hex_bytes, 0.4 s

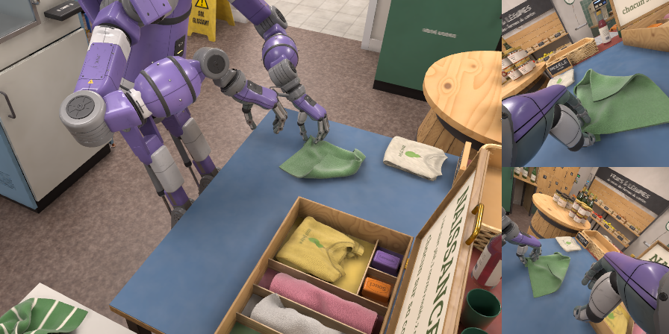R 37 671 920, 10 99 4, 99 -10 -1, 41, tips 15 20 124, 21 75 125, 4 76 125, -13 76 122. L 194 872 1120, 3 98 -18, -90 10 42, 20, tips 15 -29 124, 21 -63 125, 4 -65 125, -12 -64 121. Base. Camera 1699, 0 66 75, 100 0 0

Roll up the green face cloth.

91B8B2A567DD81AA6CA768058647EF8007D78008007E67F38007D87FE79B80669D7F4805847A977FC83B8008027C38018007CB8008007C5801800800800
